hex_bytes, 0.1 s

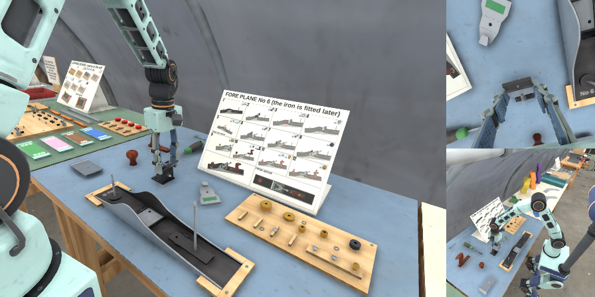R -165 359 675, -1 100 0, -60 -1 -80, 51. Base. Camera 423, 2 41 91, 100 -4 0

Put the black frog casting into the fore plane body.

80080078D800800800B46800800800
